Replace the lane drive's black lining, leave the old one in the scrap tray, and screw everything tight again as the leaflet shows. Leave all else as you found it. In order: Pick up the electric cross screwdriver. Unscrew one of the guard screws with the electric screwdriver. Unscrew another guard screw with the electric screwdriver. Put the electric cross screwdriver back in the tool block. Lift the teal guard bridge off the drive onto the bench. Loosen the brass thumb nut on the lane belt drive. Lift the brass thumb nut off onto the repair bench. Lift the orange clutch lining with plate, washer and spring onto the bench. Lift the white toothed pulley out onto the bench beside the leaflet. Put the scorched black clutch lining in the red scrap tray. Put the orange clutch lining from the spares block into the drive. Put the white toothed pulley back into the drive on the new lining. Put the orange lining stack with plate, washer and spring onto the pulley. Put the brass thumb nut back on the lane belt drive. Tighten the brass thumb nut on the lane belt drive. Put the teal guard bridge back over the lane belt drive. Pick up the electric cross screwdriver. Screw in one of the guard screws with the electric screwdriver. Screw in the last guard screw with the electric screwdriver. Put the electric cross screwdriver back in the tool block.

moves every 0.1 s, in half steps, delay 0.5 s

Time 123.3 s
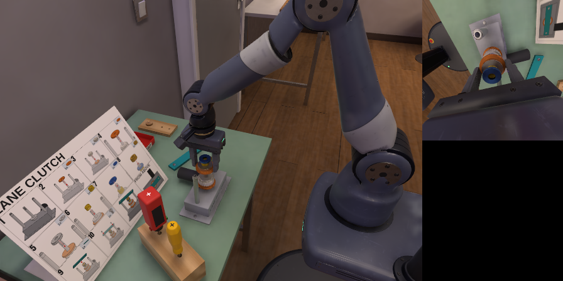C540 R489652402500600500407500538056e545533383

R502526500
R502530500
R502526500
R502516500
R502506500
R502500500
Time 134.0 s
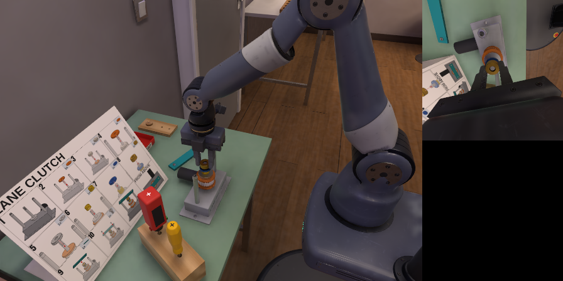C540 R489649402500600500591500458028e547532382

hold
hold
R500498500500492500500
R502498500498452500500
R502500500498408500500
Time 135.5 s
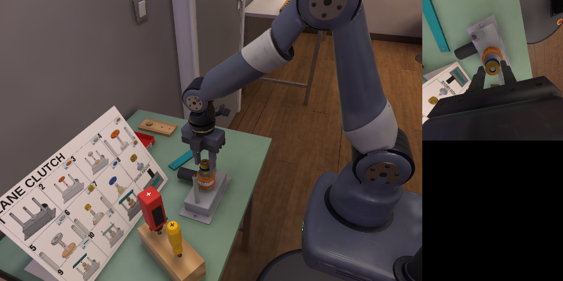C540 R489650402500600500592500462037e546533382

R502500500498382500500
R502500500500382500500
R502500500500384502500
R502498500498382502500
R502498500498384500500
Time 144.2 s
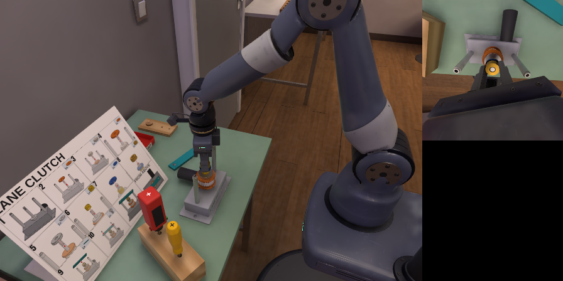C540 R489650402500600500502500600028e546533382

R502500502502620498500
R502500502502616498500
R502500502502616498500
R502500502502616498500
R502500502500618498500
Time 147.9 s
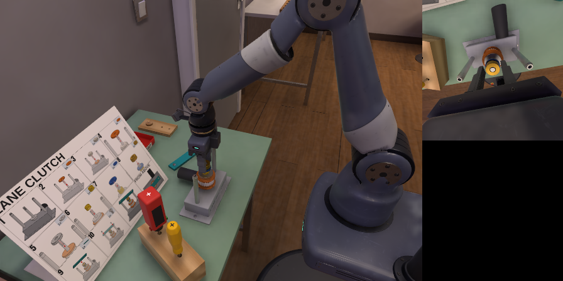C540 R489650402500600500519500598037e546533382

R502500502500382500500
R502498502500390502463
R502498500498430502500
R502498500500476500500
hold
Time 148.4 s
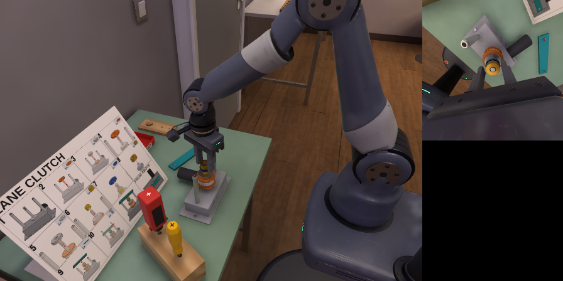C540 R489650402500600500422500563037e546533382

R504500501500508500500
R504500501500550500500
R504500501500594498500
R504500501500616498500
R502500498502618498500
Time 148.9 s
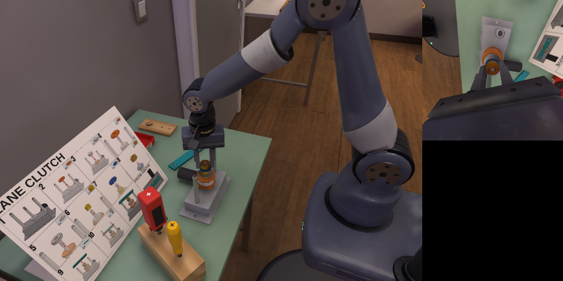C540 R489650402500600500400500492029e546533382

R502500498502618498500
R502500498500618498500
R502500500500620500500
R502500500502616500500
R502500500502618498500
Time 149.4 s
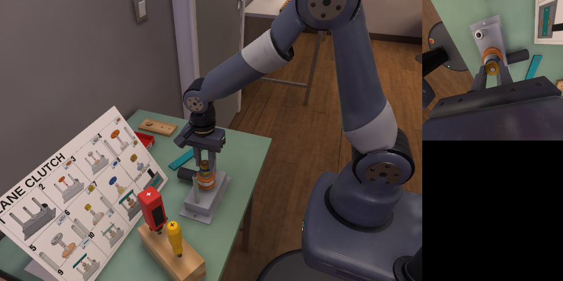C540 R489650402500600500407500537029e546533382

R502500500502616498500
R502500500502618500500
R500500500502618500500
R500500500502618498500
R502500500502620498500
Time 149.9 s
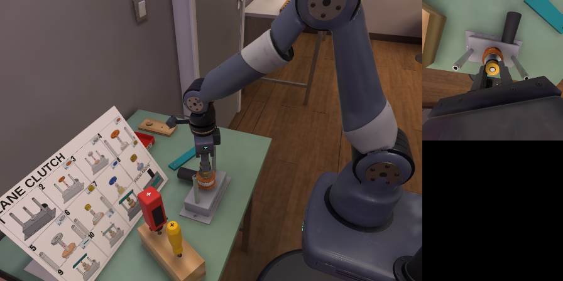C540 R489650402500600500503500600028e546533382

R502500502502620498500
R502500502502620498500
R502500502502616498500
R502500502502620498500
R502500500500622498500
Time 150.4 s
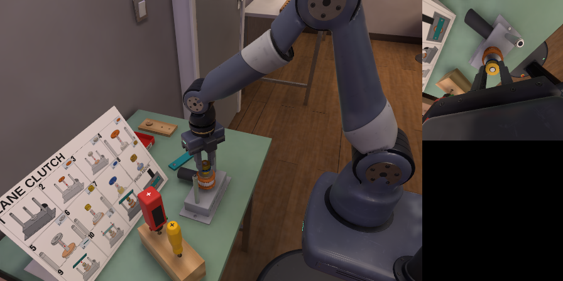C540 R489650402500600500590500544028e546533382

R502500500500612500500
R502498500500574500500
hold
hold
hold
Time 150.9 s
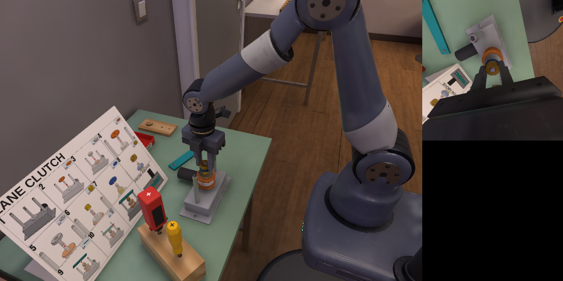C540 R489651402500600500580500439029e546533382

R500498500500522500500
R500498500500542500500
R502498500500532500500
hold
R502498500500506500500
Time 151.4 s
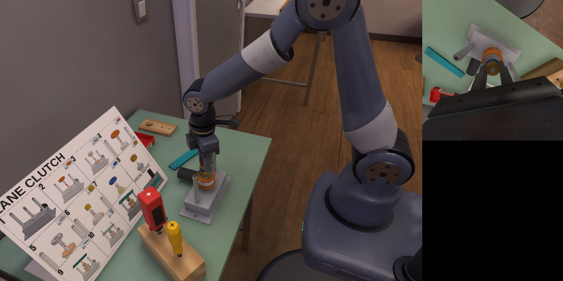C540 R489651402500600500538500407028e546533382

hold
hold
R502498500500502500515
R502498500500502500511
hold
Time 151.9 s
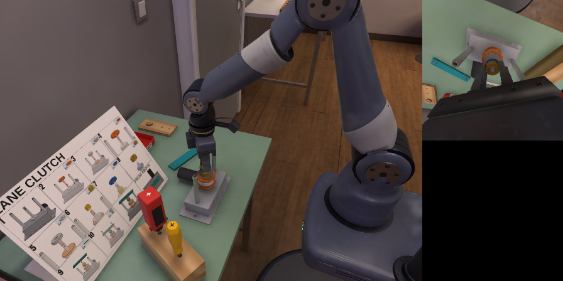C540 R489651402500600500520500402028e546533382

R502500500
R502496500
R502480500
R499464504500496500508
R493458517500488500500
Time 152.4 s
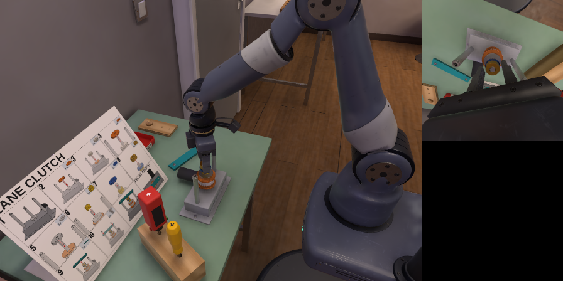C540 R489650402500600500519500402039e546533382

R483460536500480500500
R471484556498476500500
R463512573498472500500
R459534583500468500500
R459544583500466500500
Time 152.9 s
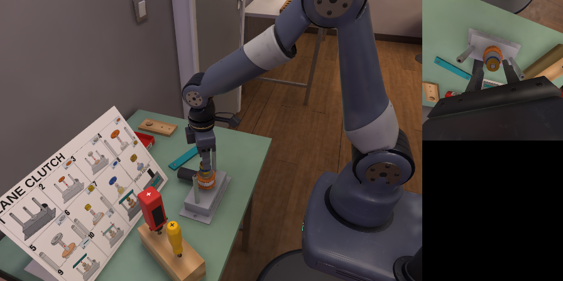C540 R488645403500600500521500402047e548532381

R459550583500466500500
R457554583500466502500
R460552575502468502500
R465552572502468502500
R474542555502476502500
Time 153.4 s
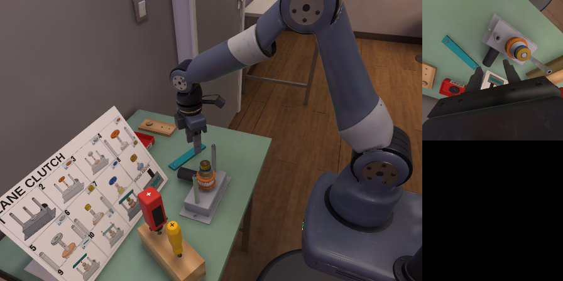C540 R479646420501600500545499411047e542537389

R483530536500484500500
R491516517500490500500
hold
hold
hold
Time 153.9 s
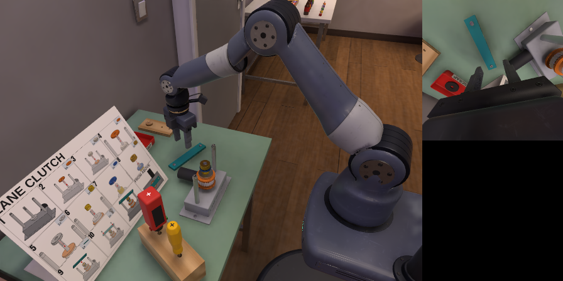C540 R469661441501600500570499428047e529553403

hold
R502498500
hold
hold
R504516501
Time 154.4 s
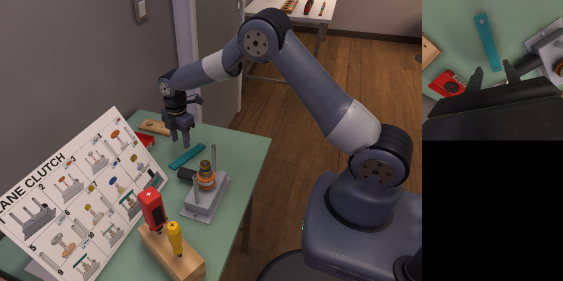C540 R467664444501600500574499433047e526558407

R506538503
R509564505
R509576505
R508568503
R506548501
R504526501
R502510500
hold
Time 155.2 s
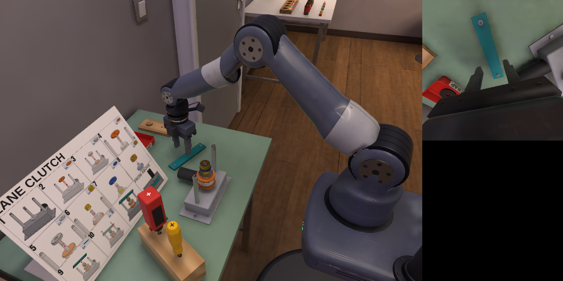C540 R468674445501600500574499433047e524562409

R502500500502500500460
R502500500500500500460
R502498498500500500460
R502498498500500500465
hold
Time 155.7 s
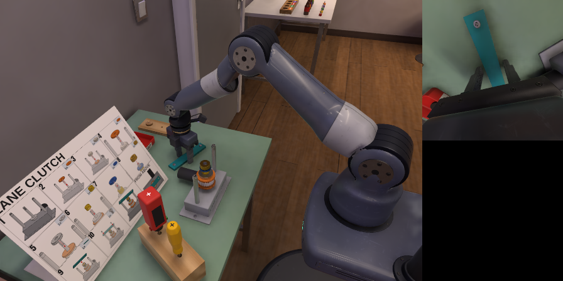C540 R469684446500600500574499433047e521569411

hold
hold
hold
R502482498500498500500
R502460498500496500500
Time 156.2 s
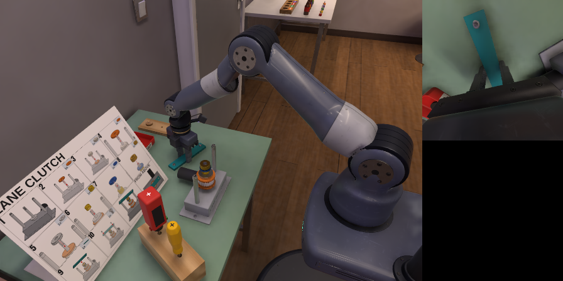C540 R469684446500600500574500433031e521569411

R505432493500492500500
R509412483500490500500
R513402468500486500500
R519402454500486500500
R525408439500486500500
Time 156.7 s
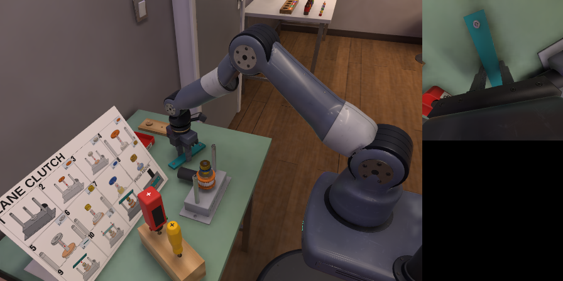C540 R469682446500600500574500433031e522568411

R531422428498486500500
R534432418498484500500
R537442413500486500500
R538450407500486498500
R540456405498486498500
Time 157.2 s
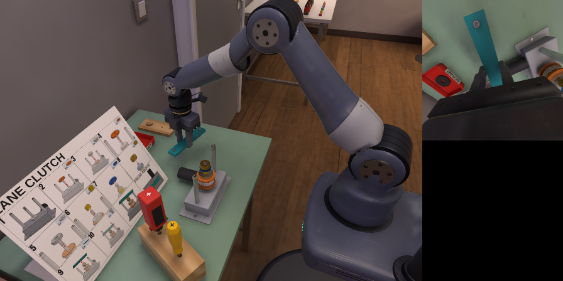C540 R472658438500600501581501442031e530552403

R538470411498486500500
R534486422500488500500
R524506445500492500500
R515520468498494500500
R506516489
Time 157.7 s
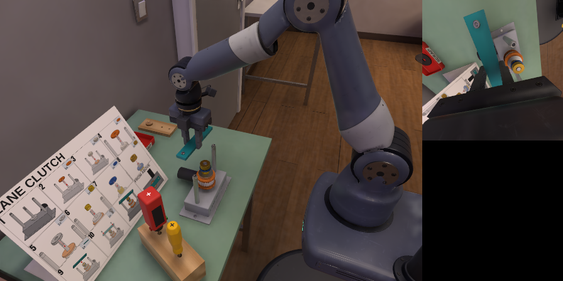C540 R481641414500600501589500454031e543536388

hold
hold
R502504500
R502508500500498500500
R502508500
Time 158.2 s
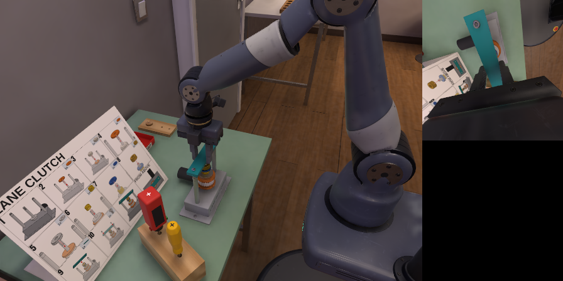C540 R487642399500600500592500462031e551530379

R502508500
R502506500
R502504500
hold
hold
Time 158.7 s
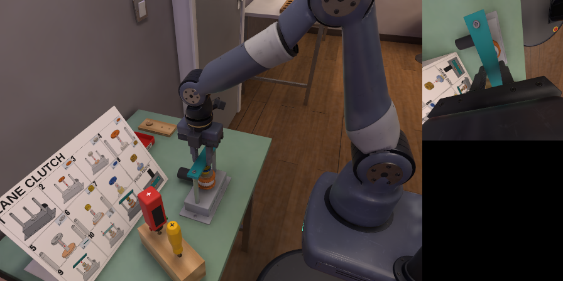C540 R487643399500600500593500463031e550531379

R502500500
hold
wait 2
R502498500500500500515
R502498500500500500514
hold
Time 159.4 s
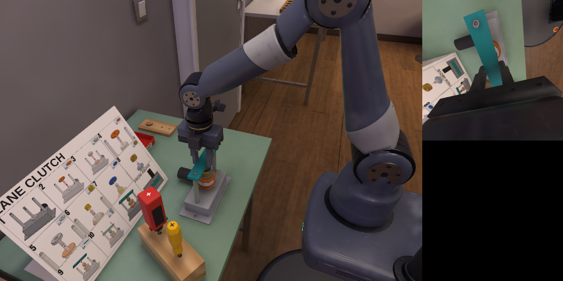C540 R487645399500600500593500463031e549531380

hold
R500492500
R500476500500498500500
R492464487500486500517
R479458466500470502500
R466456446500456500500
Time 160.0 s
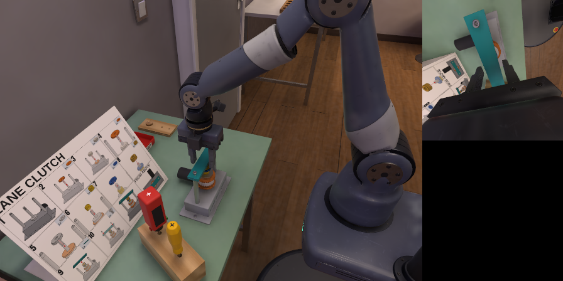C540 R487644399500600500593500463045e549531380

R457454435500446500500
R452454430500442500500
R454458430498444500500
R454458428498444500500
R452456428498442500500
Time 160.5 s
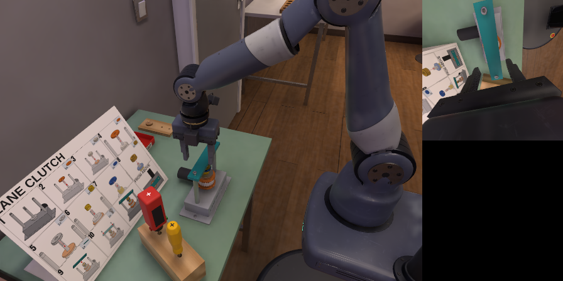C540 R484637394500600500597500477062e551530377

R454460430498444500500
R455464433498446500500
R460470441500454502500
R470482457500466502500
R485492476498480500500
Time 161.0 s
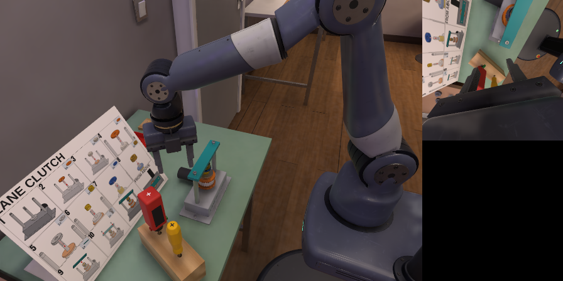C540 R471625374500600501595500530062e548531370

R496498489
hold
hold
hold
R502498502
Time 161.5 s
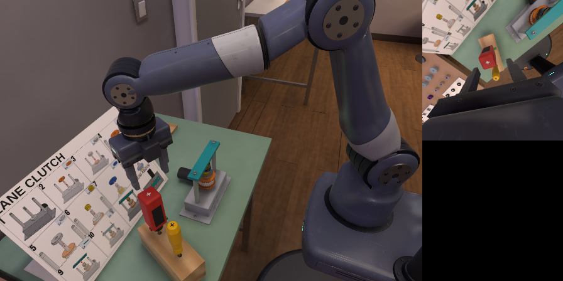C540 R460617359500600501575500566062e542534364

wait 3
R498514498
R495532495
R493558495
R494576497
R498586498
R502582500
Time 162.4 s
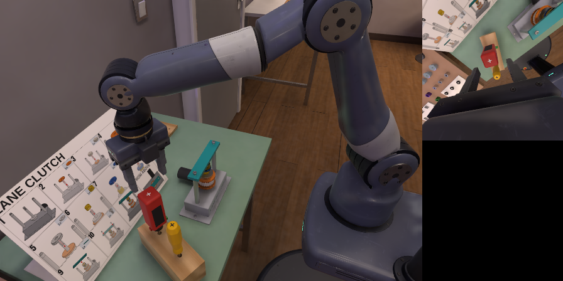C540 R460617358500600500574500567062e541535364

R504566503
R504544503
R504524501
R502508500
hold
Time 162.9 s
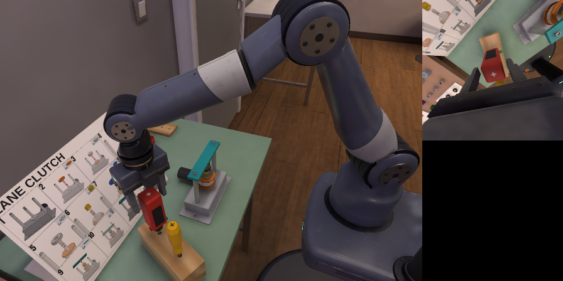C540 R458636357501600500574500567062e534539363

R502498502500500502460
R502498500500500500460
R502498500500500500460
R502498500500500500460
R504498503500500500460
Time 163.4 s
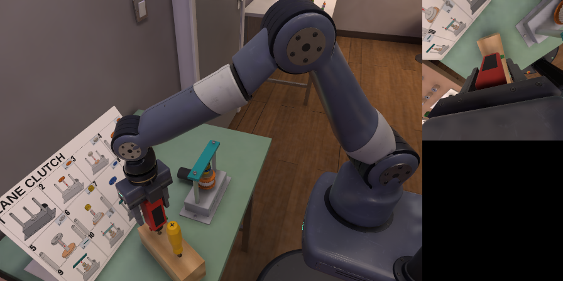C540 R458645357500600500574500567062e530542363

R502498500500500502490
R502498500500500502490
R502498500500500500490
hold
hold
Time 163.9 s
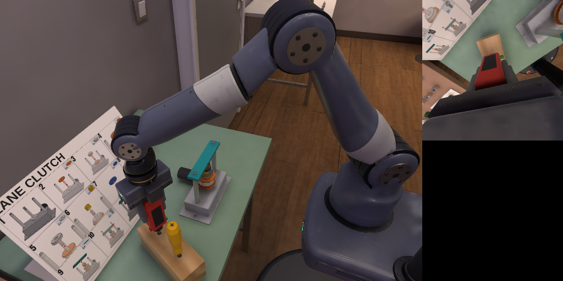C540 R458645357501600500574499567042e530542363

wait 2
R502482502
R502462502
R502434500
R502412500500498502500
R504404503500490502500
R507410507500482500500
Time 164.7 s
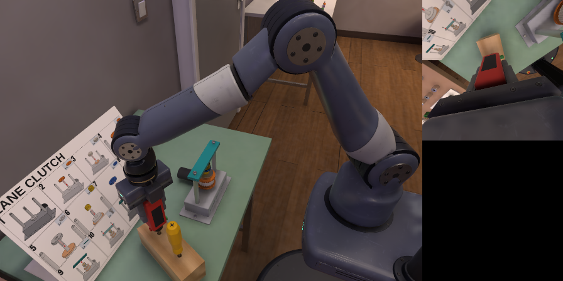C540 R458645357500600500574499567042e530542363

R518438517500480500500
R529470525500480500500
R543504537500476500500
R550528544500472500500
R558542547500470498500
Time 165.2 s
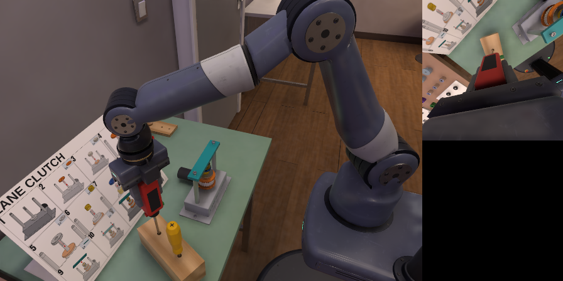C540 R458628357500600500572500569042e537537363

R556544547500470498500
R547536539500476500500
R532522527500484500500
R518508515500490500500
hold
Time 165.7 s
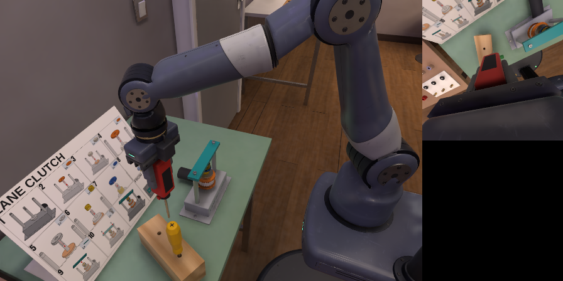C540 R467623365500600500555500583042e545532366

hold
hold
R506498511
R511498522
R511498522
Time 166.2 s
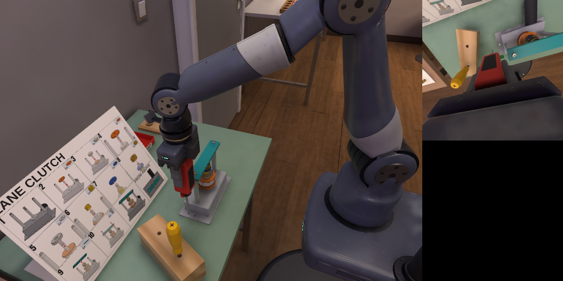C540 R477632373500600500538500593042e549530369

R508498515
R506498513
R506498511
hold
hold
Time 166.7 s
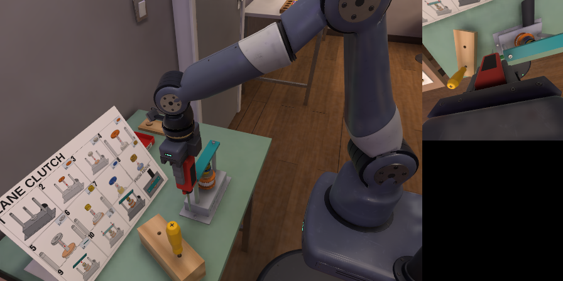C540 R478632376500600500538500593042e550530370

hold
R498492490
R493486481
R494474485
R501458496
R502432502
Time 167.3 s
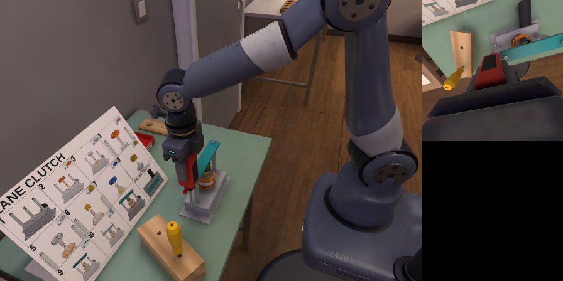C540 R479632378500600501538499593042e550529371

R503412505
R504402511
R508404517
R514418528
R517442537
